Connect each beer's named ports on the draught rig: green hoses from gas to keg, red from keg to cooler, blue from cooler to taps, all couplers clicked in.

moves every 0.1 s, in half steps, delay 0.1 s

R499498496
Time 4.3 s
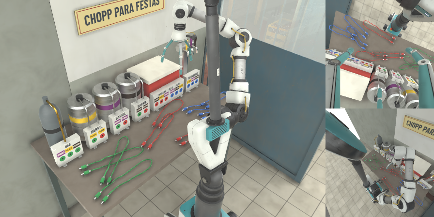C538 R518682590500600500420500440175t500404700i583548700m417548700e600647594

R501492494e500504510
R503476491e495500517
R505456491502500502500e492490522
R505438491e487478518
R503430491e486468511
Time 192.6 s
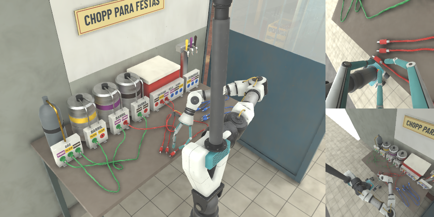C538 R518782529467586461555551566034t500477700i520512699m480512700e629704568

hold
hold
R488512488500498500500
R476524478
R474538476500496500500
R479544481
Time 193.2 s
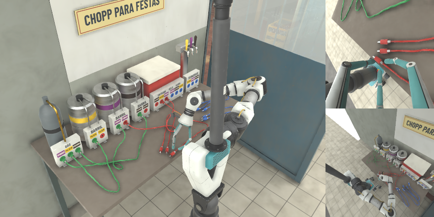C538 R517783528467586460554552566034t500477700i520512699m480512700e626704569

R490540490
R497534494t500504500i498499500m503498500
R499520496t500506500i496498500m505497500
R501512496t500506499m504498500
R503512495t500501499i496499500m505499500
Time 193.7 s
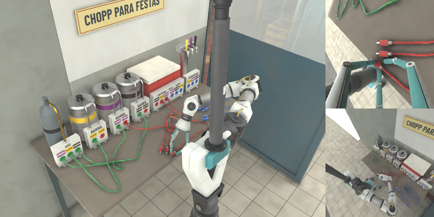C538 R514790526467585460554552567028t500479700i519509699m483508699e621705572

R505510493i496499500m500501500
R505510493t500501500i496499500
Rt500500501i496500501
R503508493i496500501
Rt500501499i496499500
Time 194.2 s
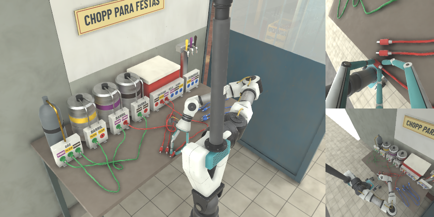C538 R514790526467585459553552566023t500476700i513506699m486507698e622705571

Rt500502499i496499500
Ri500501500
Rt500506499i495499499m503500500
Rt500509498i491497497m507498499
hold
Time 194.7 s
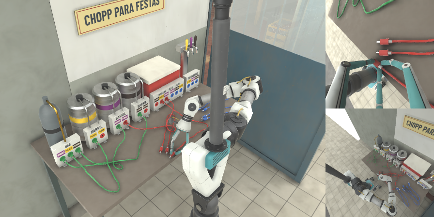C538 R515791525467585459553552566021t500475699i510504699m487507698e622705571

hold
R495478495502502498500i493496497
R483450493502508498500
R449422486502520500500t500506499i492495497m506497498e469466511
R415408480502532500500i491496497m509495497
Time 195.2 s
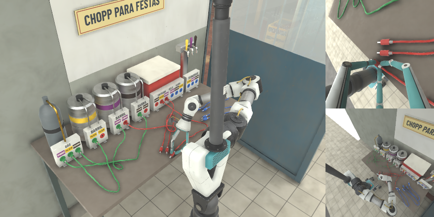C538 R514788525467585460555552566014t500482698i508504698m488507698e622705571

R386402475502542500500t500503499i489495496m511494496
R372404473500548500500t500505499i488496496m512494495
R362412475500556502500
R360426477498564502500i488497496m512496496
R367452484499570504500e363408503
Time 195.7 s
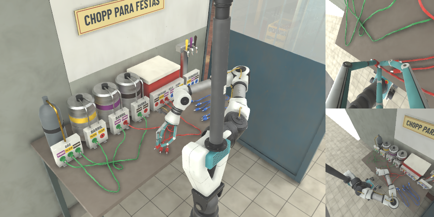C538 R492770522458586471571551549013t500482698i507502698m489505698e602692578

R377476491499572504500
R386500499499574506500i487498495m513495495
R391510503499574506500
R393518504499574506500
R393520504499574506500m512496495e345476462
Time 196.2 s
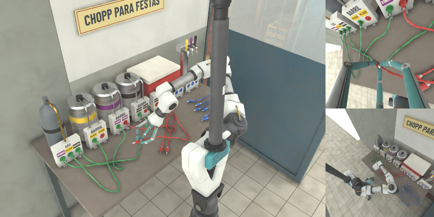C538 R466765523447585495584553509012t500483698i507503698m489506698e572675577

R393520504501574506500i486498495e341482450
R393518504503572508500t500503499i486499495
R399516501503568508500
R407518502503562506500
R418518506503554508500i486499495
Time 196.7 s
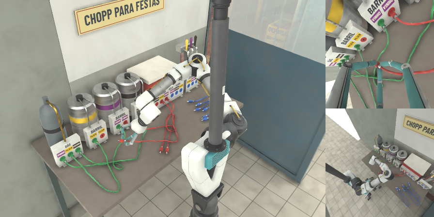C538 R444769527448583522576556468012t500483698i507504698m489507698e539672567

R425522511503544508500t500502500
R432526518506532511500
R437532523510524510500t500501500e439528464
R442536526512518512500e448528468
R444536528513514514500m513496495e455532473
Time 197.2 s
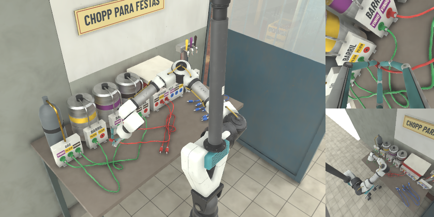C538 R429774531453579539561561449012t500483698i507504698m489507698e521677557

R451532525510510512500e466530481
R461526521508506511500e473528484
R476516512505504507500
hold
hold
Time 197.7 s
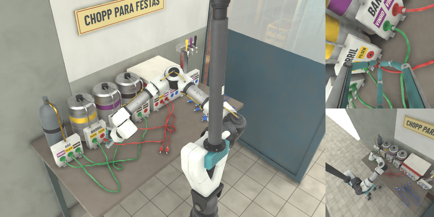C538 R419780537451573548552569449012t500483698i507504698m489507698e513682553

hold
hold
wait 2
R501498506
R502496514t500501500
R506496521
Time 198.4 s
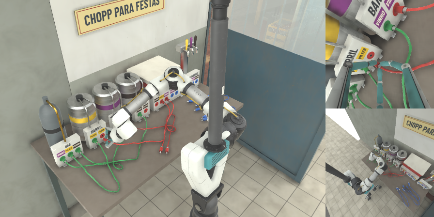C538 R419780538450572548551569449012t500483698i507504698m489507698e513683553

R506496521m513496495
R501498518
R494500511
R491502508
R490502504
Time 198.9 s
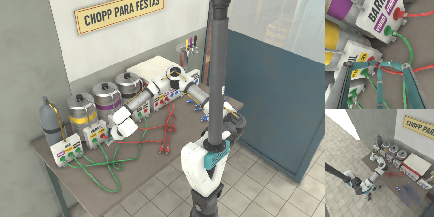C538 R419780542450572548551569449012t500483698i507504698m489507698e516683555

R490502504
R490500504
R490500502497508507500
R491500497492514512500i487500496m513496496
R491500495489520516500
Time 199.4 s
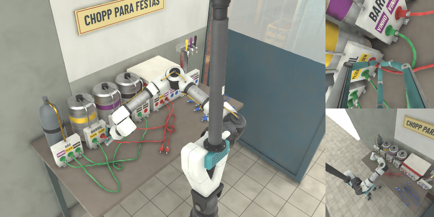C538 R417780543450572549549570448012t500484698i507504698m489508697e515684555

R491500495487522518500
R491500495487524518500e494516499
R489500496487522518500m512494495
R491500497490516514500i486498495
R494500499495510509500t500504498i489493495m508492497
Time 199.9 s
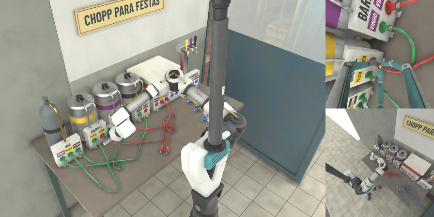C538 R416781542449570550532569435013t500484698i508506699m490510698e514687555

R496498501
hold
hold
Rm509493497
R495498505505500503500t500506498i484492493m514491494
R493498507510500510500t500507498i483492493m515490494
